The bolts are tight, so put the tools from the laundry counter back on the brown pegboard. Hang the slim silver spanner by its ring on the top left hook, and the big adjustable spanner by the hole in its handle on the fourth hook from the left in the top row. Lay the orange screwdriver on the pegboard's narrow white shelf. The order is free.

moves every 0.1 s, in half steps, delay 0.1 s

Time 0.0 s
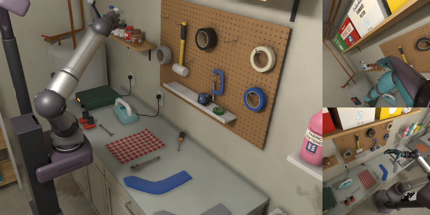C530 R434581589444530577574475563096t515488623i521606624m504606625r487607622l472604602e410621464

hold
R500506500
R500518500e500518500
R500538500e500538500
R499554499e500554500
R499562501e500560497
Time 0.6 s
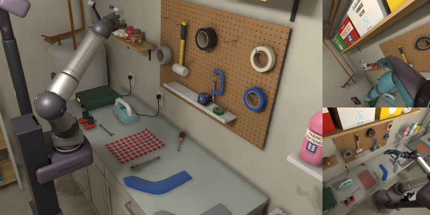C530 R434584589444530577574475563096t515488623i521606624m504606625r487607622l472604602e410624464

R499562501e500560497
R500552500e500554503
R500534500e498540504
hold
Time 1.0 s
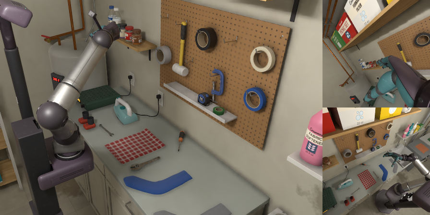C530 R434594589444530577574475563096t515488623i521606624m504606625r487607622l472604602e410633463

hold
hold
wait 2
Rr500497501
Ri501500500m501500500r500476499l501488505
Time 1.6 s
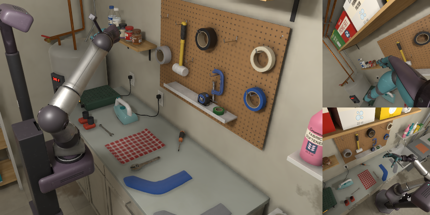C530 R434595589444530577574475563096t515488623i521606624m504606625r487607622l472604602e410636464

Ri502500500m502500500r501442481l505457504
Rr502439455l507437481
Ri502500500r502460450l506449455
Rl502477457
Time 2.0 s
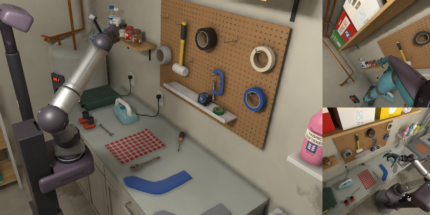C530 R434595589444530577574475563096t515488623i523605624m506606625r489544592l477550598e410636464

Rr501499488l500497475
Rl500500494
R503504503501500501500t500508501i500489501m500492500r501501495l501500496
R515518510501502507500t500512501i500485501m500488500e523508498
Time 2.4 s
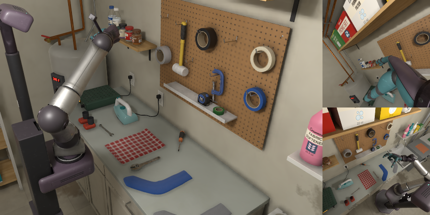C530 R434595589444530577574475563096t515488623i524605624m506606625r490540571l478538562e410636464

R533534523504504513500t500512501i500486500m500488500e545516495
R556556538505506523500t500512500i500489500m500488500e568524499
R574574551506508530500t500513500i500495500m500488500e571520504
R585588560508510537500t500511500i500494500m500489500
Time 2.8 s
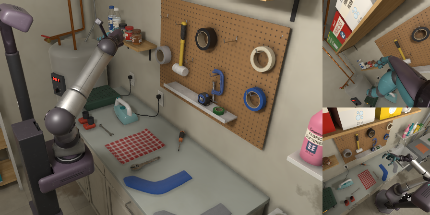C530 R440601593444524579577480561071t515503624i524587625m506591625r490540566l479539560e415638463

R590598563505512543500t500505500i500495500m500495500
R588604563503514547500i500499500m500499500
R586608559500514550500t500507500i500496500m500497500r500500499l500500499
R582610557497516552500t499500500i500499500m501499500r499500500l500501500
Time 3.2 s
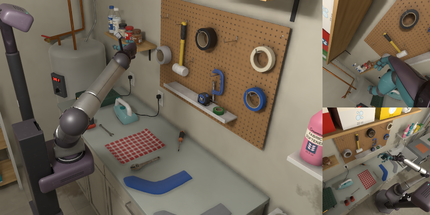C530 R455616603445508583583497556057t515511624i524583625m506583625r490540566l479539560e426640466

R579614554494516555500t500506500i500496500m500496500r500500499l500500499
R575618553489516555500t500498500i500501500m501500500r500500501l500500501
R571620548485516556500i500501500
R567624544479516553500i500501500m500501500
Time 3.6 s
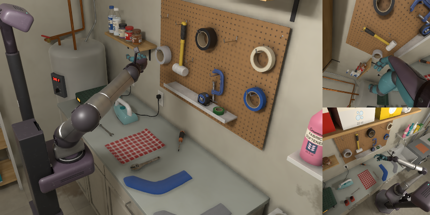C530 R468635612451495587584525549051t515514624i524581625m506581625r490540566l479539559e435640471

R563626540473518553500
R557628537468518550500
R552628534462516547500
R547630529458516543500
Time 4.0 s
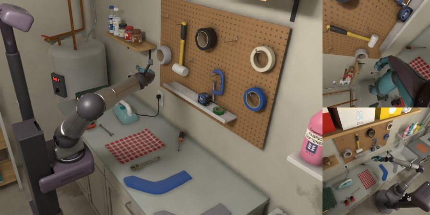C530 R479656620461495592575556535054t515512624i524581625m506581625r490540567l479539560e438634482

R542632524452514537500
R538632519448514530500
R532632516444512526500
R527632513442512517500
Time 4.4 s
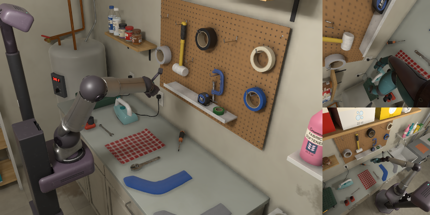C530 R487678624467511594563577512054t515512624i524581625m506581625r490540567l479539560e437624500

R522634509440510510500
R518636505438508501500
R515636505438504496500
R514638503438502487500e518516618
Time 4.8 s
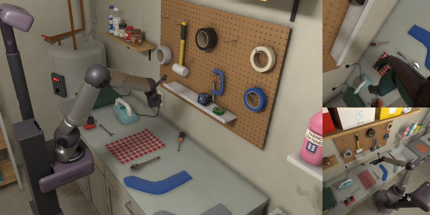C530 R491702626470540587558580483054t515512624i524581625m506581625r490540567l479539560e438621520

R514638506440498480500
R515640507443496472500
R518638513447492468500
R525634520451488463500
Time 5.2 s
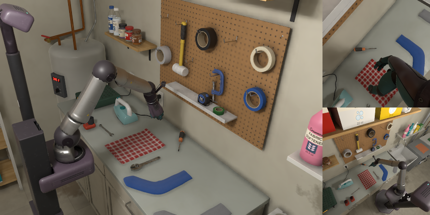C530 R494726626475569568566564460054t515512624i524581625m506581625r490540567l479539560e441624539

R532628525457484461500
R542622532460482458500e497572644
R550616538466480455500
R558606544470478457500
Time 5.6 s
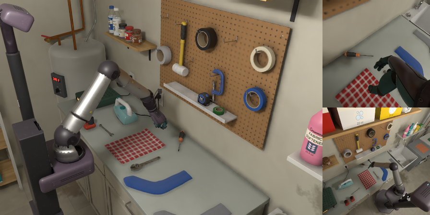C530 R500747630487587548581537454054t515512624i524581625m506581625r490540567l479539560e442632562

R565598548476476457500
R572588553480476459500
R575580556483476459500
R579570557485474461500
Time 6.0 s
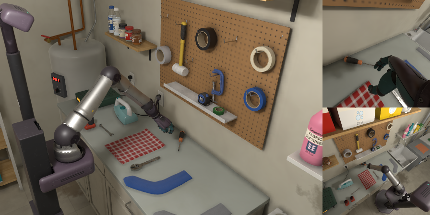C530 R512763638504594534592510462054t515512624i524581625m506581625r490540567l479539560e440648582

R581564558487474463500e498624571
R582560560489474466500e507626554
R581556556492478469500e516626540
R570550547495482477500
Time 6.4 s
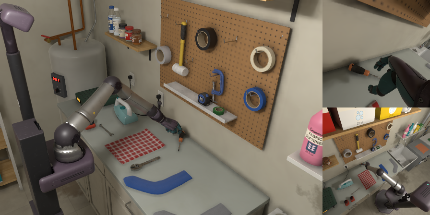C530 R526773648519594528596488475054t515512624i524581625m506581625r490540567l479539560e439666595

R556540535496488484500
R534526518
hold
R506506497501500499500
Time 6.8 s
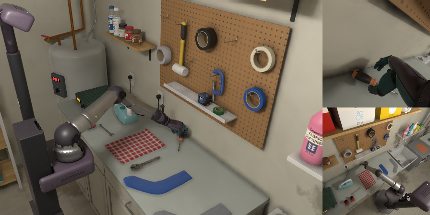C530 R535778655525593528596479482054t515512624i524581625m506581625r490540567l479539560e442681598

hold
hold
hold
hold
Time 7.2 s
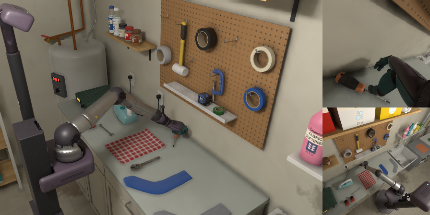C530 R536779655525593528596479482054t515512624i524581625m506581625r490540567l479539560e442683598

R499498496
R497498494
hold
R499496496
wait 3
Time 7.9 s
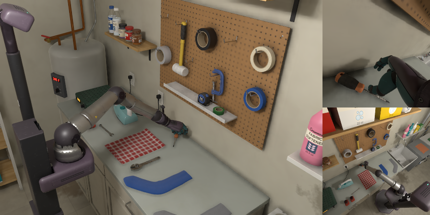C530 R535779655525593528596479482054t515512624i524581625m506581625r490540567l479539560e442682598

R488502514503500500500t500502500i500499500m500499500r500500499
R477506533506500500500t500508500i500496500m500496500l500500499
R465516553507500499500t500503500
R466524560509500497500t500508499i500496500m500496499r500500499
R477538555t500499500i500499500m500499500r499500500
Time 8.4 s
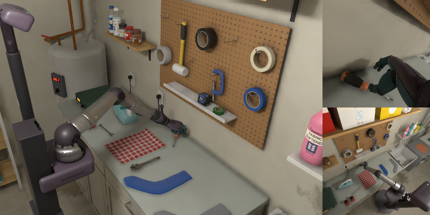C530 R533780659525592530596479482046t515517624i524578625m506578625r490540566l478539559e441684599

R495548544
R506554530503500500500i500501500r500500501
R512550519t500498500l501500501
R508534509
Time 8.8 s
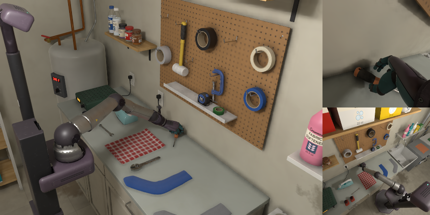C530 R531787668526591532596479481046t515517624i524577625m506577625r490540566l478539559e441696600

hold
R500506500
hold
R500506497
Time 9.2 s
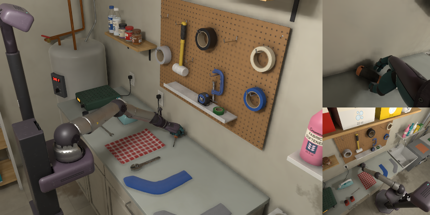C530 R532791669526591533596479481046t515517624i524578625m506577625r490540566l479539560e443702598

hold
Rt501504500i500495500m500495500
hold
Ri500495500m500495500
